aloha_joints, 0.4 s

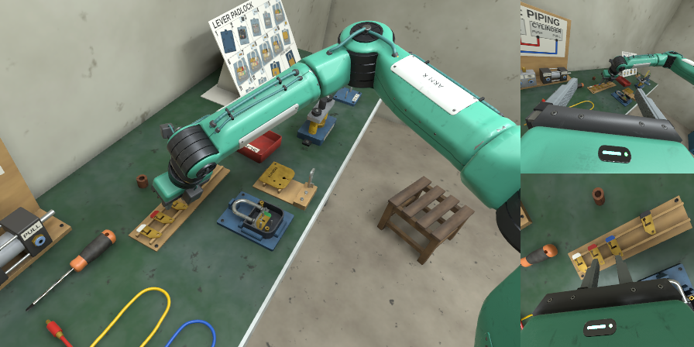R joints 98 53 -113 99 68 -69 -93, 662 -361 75, 34 -20 -92, -55 -84 -2, 31. L joints 26 16 -7 133 -109 70 -6, 506 69 316, 42 -90 -7, -89 -43 15, 110. Torso joints 593. Base. Camera 410 115 675, 10 -71 -70, -98 -21 7
[0.446, 0.278, -0.127, 2.319, -1.904, 1.213, -0.104, 1.00, 1.704, 0.916, -1.972, 1.733, 1.181, -1.198, -1.623, 0.28, 0.593, 0.000, 0.000, 0.000]

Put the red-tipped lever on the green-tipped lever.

[0.447, 0.278, -0.127, 2.320, -1.904, 1.214, -0.102, 1.00, 1.669, 0.864, -2.008, 1.638, 1.112, -1.006, -1.869, 0.28, 0.592, 0.000, 0.000, 0.000]
